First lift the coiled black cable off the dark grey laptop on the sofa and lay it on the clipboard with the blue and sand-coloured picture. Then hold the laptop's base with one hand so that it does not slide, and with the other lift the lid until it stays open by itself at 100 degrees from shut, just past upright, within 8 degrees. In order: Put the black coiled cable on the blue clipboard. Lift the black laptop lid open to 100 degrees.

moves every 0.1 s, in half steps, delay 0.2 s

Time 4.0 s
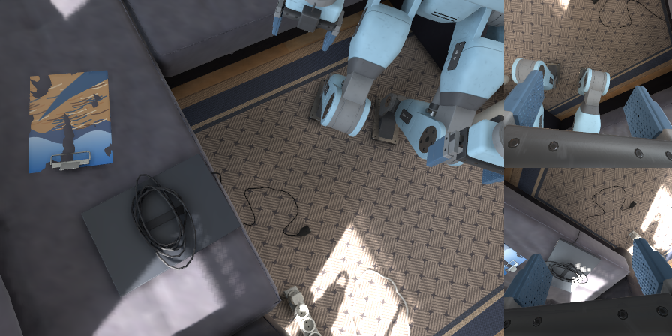C573 R540637361500600500596500472094e486565442 L605629291500600500404500528094e703596273

hold
R500504500 L500504500
R500514500e500514500 L500514500e500514500
R500528500e500528500 L500528500e500530500
R500540500e500540500 L500542500e500540500
R500550500e498550499 L500550500e500546500
R500550500e498550499 L500548500e500546500
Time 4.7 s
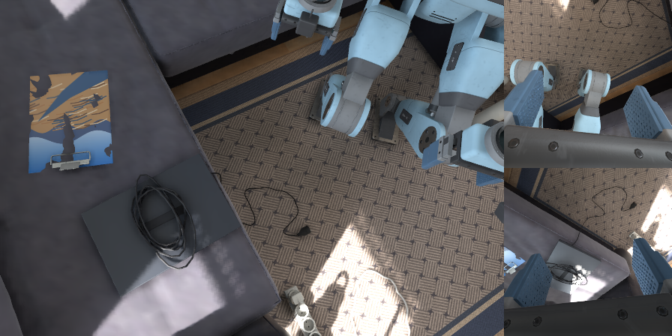C573 R540642361500600500596500472094e486568442 L605634291500600500404500528094e703599273

R500542500e500542500 L500542500e500542500
R500540500e500540500 L500540500e500540500
R500540500e500540500 L500540500e500540500
R500538500e500538500 L498540499e500540500
R500538500e500540500 L500540500e500540500
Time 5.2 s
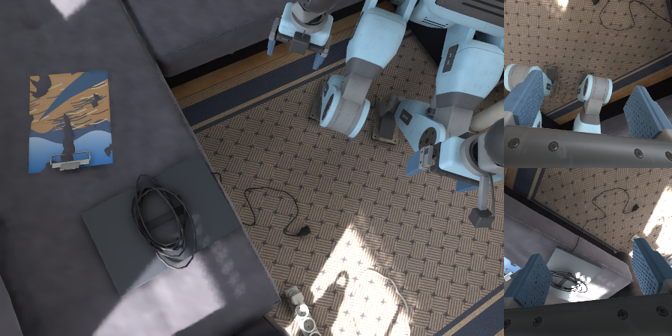C573 R540655361500600500596500472094e486581442 L605647291500600500404500528094e703611273

R500538500e500540500 L500538500e500538500
R500538500e500538500 L500536500e500536500
R500536500e500536500 L500534500e500536500
R500530500e502528501 L500528500e500532500
R500516500e502516501 L500518500e498522499
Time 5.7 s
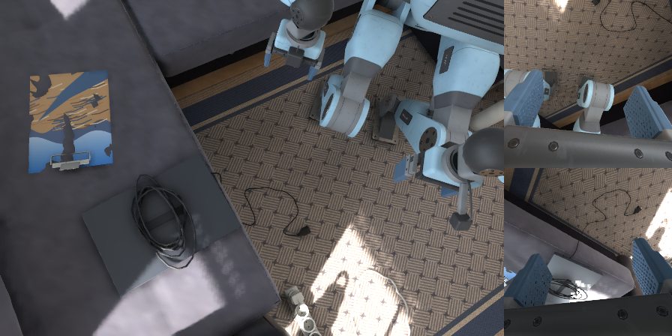C573 R540666361500600500596500472094e486592442 L605658291500600500404500528094e703622273

R500504500
hold
hold
L500502500
hold
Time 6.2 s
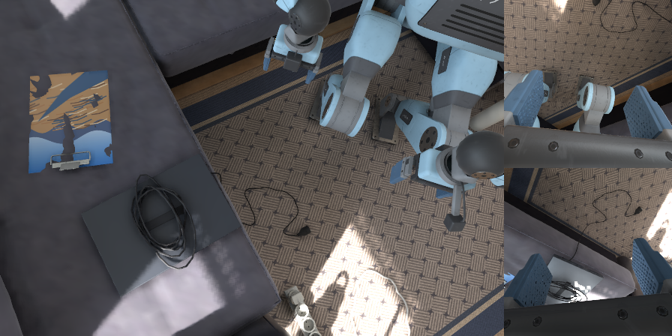C573 R540669361500600500596500472094e486596442 L605661291500600500404500528094e703627273

R488506492500498500500
R466516480500492500500
R443528467500486500500
R427536458500484500500
R420538454500482500500
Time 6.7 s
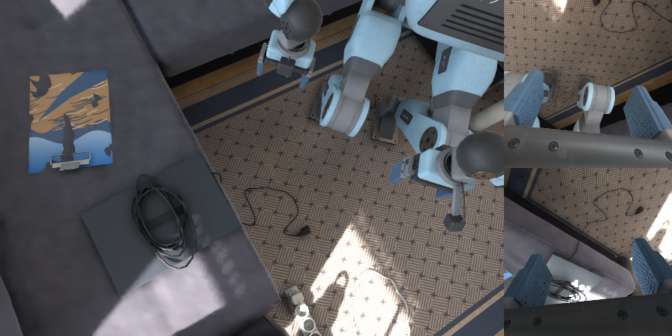C573 R534671358500600500597500476094e486597442 L605661291500600500404500528094e703627273

R418538451500480500500
R416538451499480502500
R416540451499482502500
R416540451499482502500
R416540451499480502500
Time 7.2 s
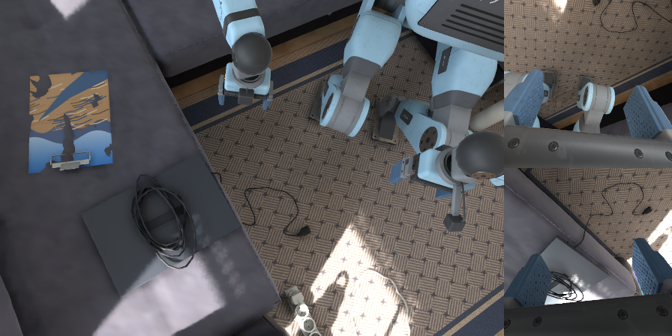C573 R512682345500600500600500494094e485616440 L605661291500600500404500528094e703627273

R419538450499480502500
R419538450498480501500
R416538451498480501500
R416538451499482502500
R417538449499482502500
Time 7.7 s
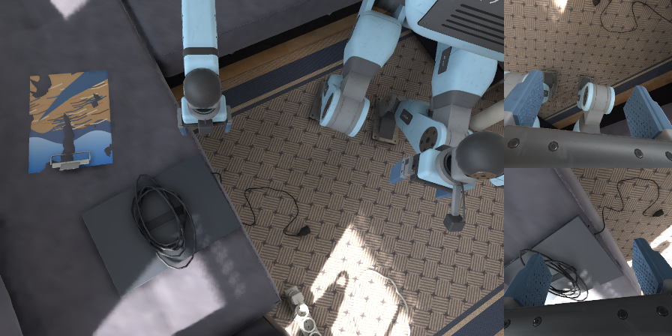C573 R489693331501600500599499513094e488639433 L605661291500600500404500528094e703627273

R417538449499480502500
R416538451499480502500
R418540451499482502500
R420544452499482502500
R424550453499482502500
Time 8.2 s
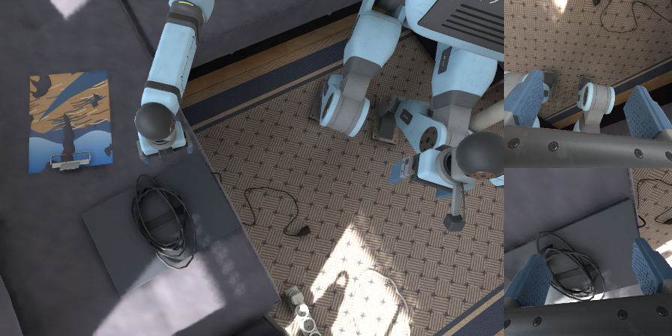C573 R465704318501600500595499531094e491652416 L605661291500600500404500528094e703627273

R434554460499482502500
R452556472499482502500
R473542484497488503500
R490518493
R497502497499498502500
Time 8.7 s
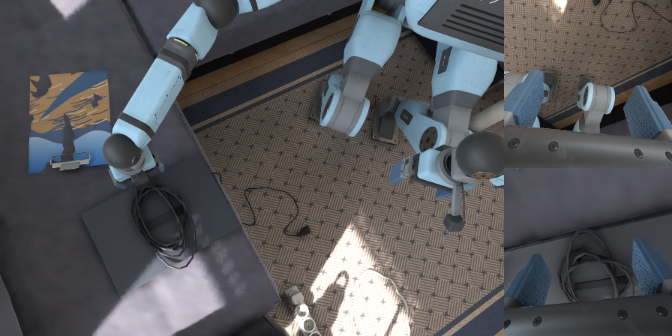C573 R449718308501600501589499546094e496658395 L605661291500600500404500528094e703627273

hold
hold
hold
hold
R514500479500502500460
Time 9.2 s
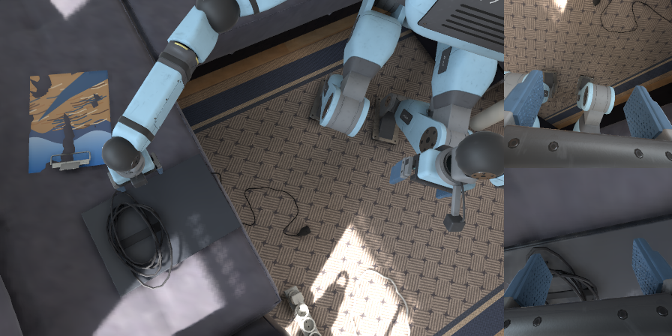C573 R448719307500600500588500548094e497659393 L605661291500600500404500528094e703627273

R531502459500500500460
R543502446500500500460
R544502440500500500460
R547502437500500500460
R547504437500500500460
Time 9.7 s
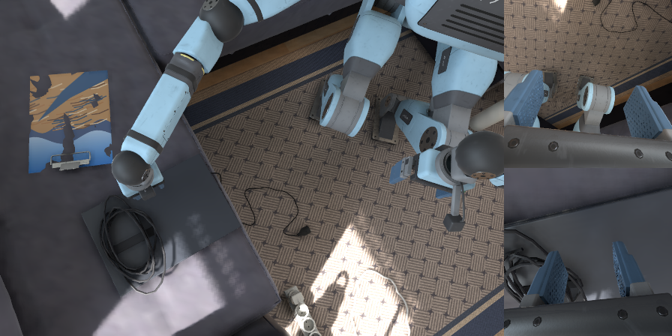C573 R455720298500600500588500547054e500660388 L605661291500600500404500528094e703627273

R541516443500500500460
R534530454
R520540475500500500460
R506544493499500502480
R500536500
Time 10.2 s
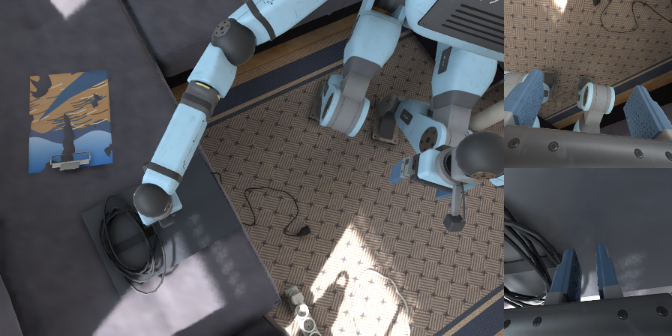C573 R466725283500600500588499547014e507662374 L605661291500600500404500528094e703627273

R500526500
R502520501
R500518500
hold
hold
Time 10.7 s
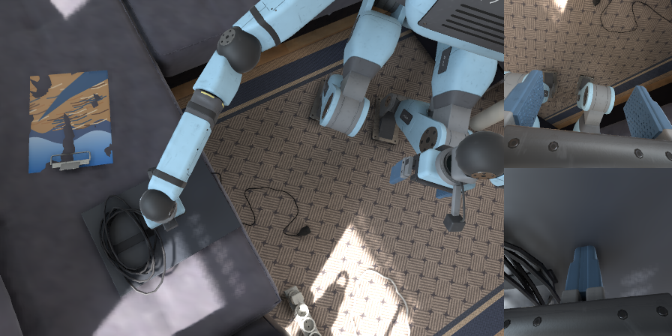C573 R466732283500600500588500547000e510664370 L605661291500600500404500528094e703627273

R500516500
R502522501
R510522507
R523522515501500498500
R535524523
R541524524
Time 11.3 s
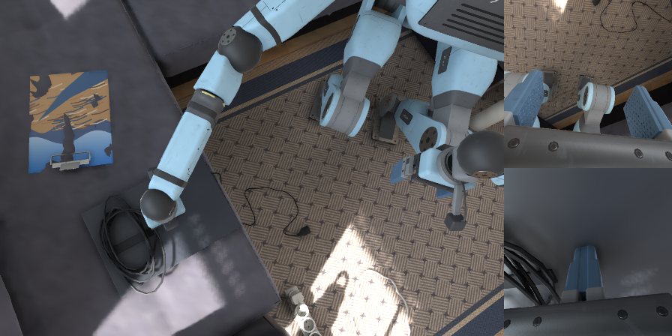C573 R466732283499600499588501547000e510665371 L605661291500600500404500528094e703627273

R545524525
R545524525
R543524525
R539524524
R529524517
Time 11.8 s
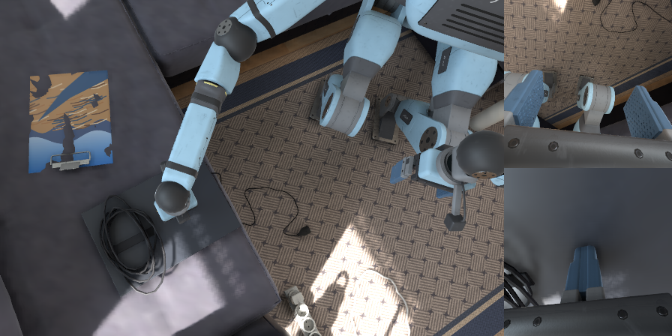C573 R474732288498600499588502548000e508669381 L605661291500600500404500528094e703627273

hold
R514524508
hold
R512518508
R508498507501500496500e490496512
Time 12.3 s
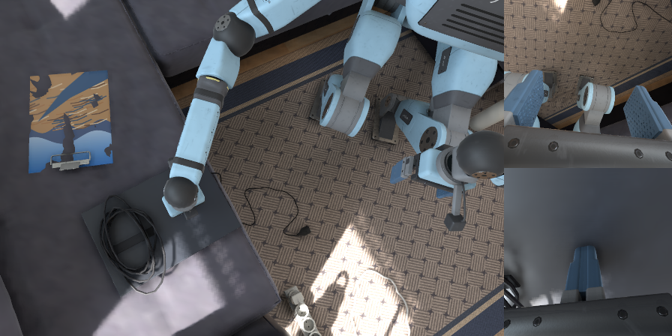C573 R478732290498600499588502548000e507670385 L605661291500600500404500528094e703627273

R502472507498498499500
R474440509491494510500
R451430513484488518500
R423456513483486522500
R405482512484488520500
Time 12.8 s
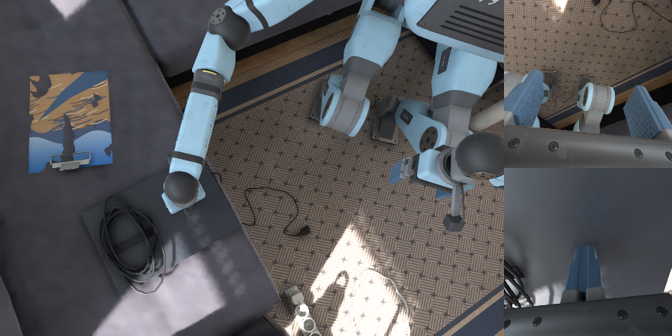C573 R477726291496600496587506550000e503667390 L605661291500600500404500528094e703627273

R397494512482488520500
R395498511481486522500
R395500511483486522500
R395500511483488522500
R395498509481488522500
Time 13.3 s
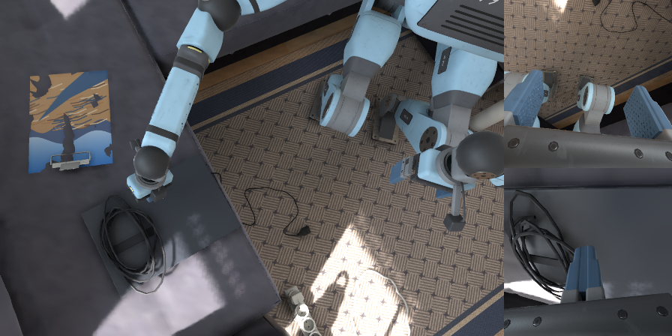C573 R451719295477595478576531557000e498662397 L605661291500600500404500528094e703627273

R397500510481486522500
R402510509481486522500
R412522504481488522500
R440540497483488522500
R471554492486490519500
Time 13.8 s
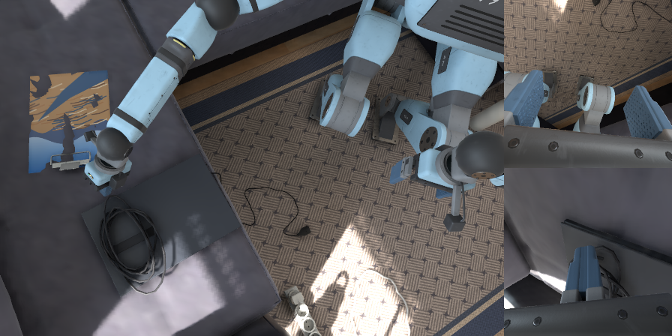C573 R423720298463583459559555559000e497660396 L605661291500600500404500528094e703627273

R490548491490494512500
R500538494
R501530496
R501526496
R503516497
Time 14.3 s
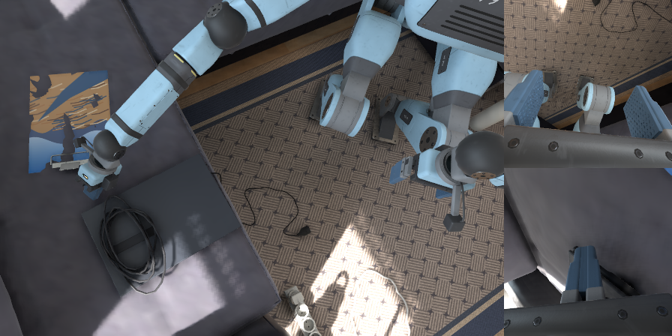C573 R414731296457573447547568556000e503664386 L605661291500600500404500528094e703627273

hold
hold
hold
R511500491
R521500483
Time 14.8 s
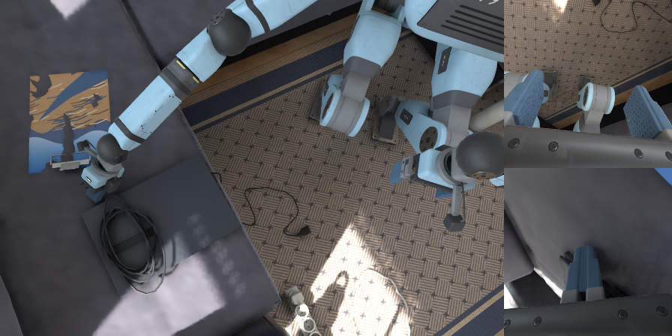C573 R414735296457573447547568556000e504665382 L605661291500600500404500528094e703627273

R534502483
R546502484
R557502483
R552500486 L500500500
R550500485
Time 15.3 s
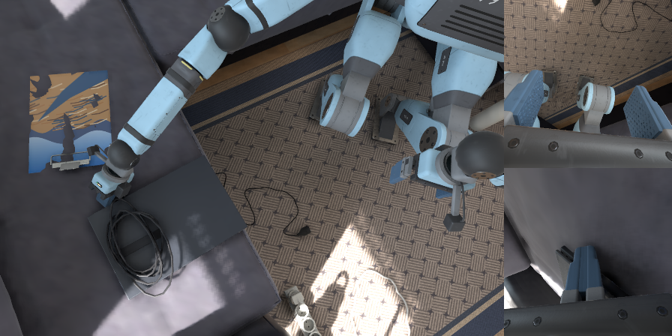C573 R422735292456573448547568556000e504667387 L605661291500600500404500528094e703627273

R543500487e498504522
R527500493
hold
hold
hold
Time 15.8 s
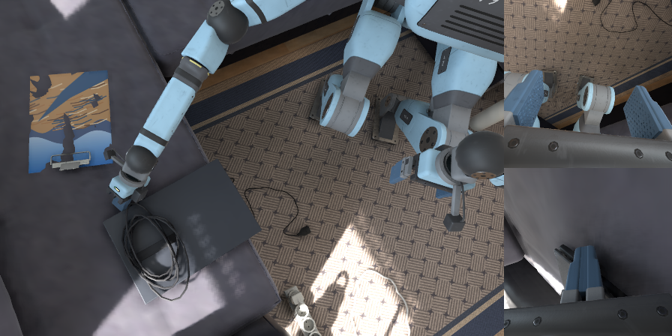C573 R432735290456573448547568556000e503669394 L605661291500600500404500528094e703627273

hold
hold
hold
hold
hold
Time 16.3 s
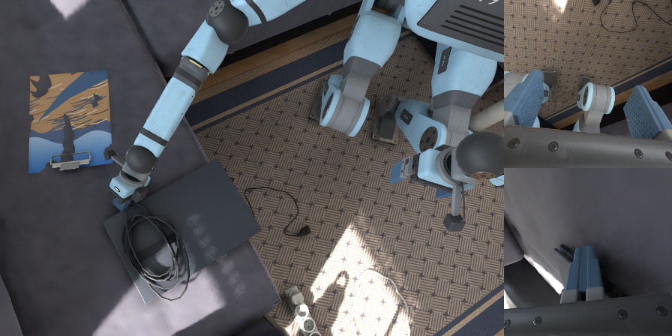C573 R432735290456573448547568556000e503669394 L605661291500600500404500528094e703627273

hold
hold
hold
hold
R521500493
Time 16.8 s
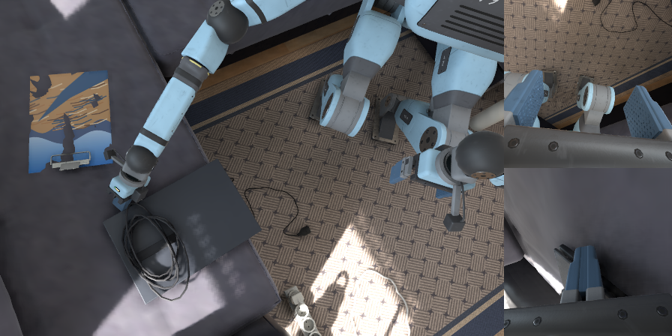C573 R432735290456573448547568556000e503669394 L605661291500600500404500528094e703627273

R538500490
R549500487
R549500487
R551500488
R551500488
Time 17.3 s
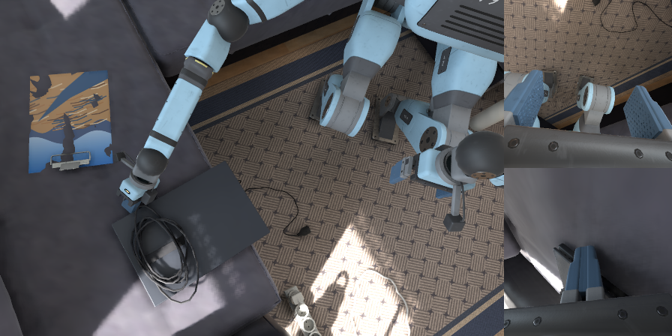C573 R440735288456573448547568556000e504671397 L605661291500600500404500528094e703627273

R547502489
R538500492
R517488505
R500472515
R496450515504502495500
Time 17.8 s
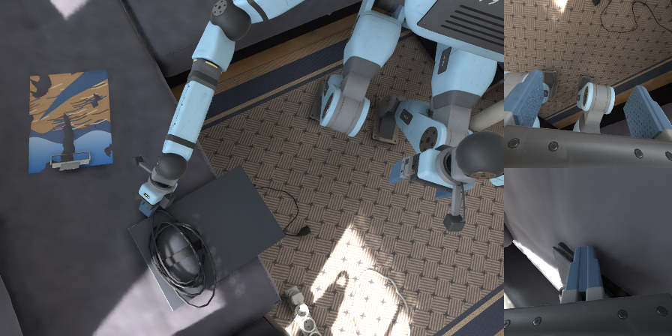C573 R451734286456573448547568556000e505674400 L605661291500600500404500528094e703627273

R503436511510506486500
R512434508519512478500
R519442507522516473500
R513466506516510482500
R503490503
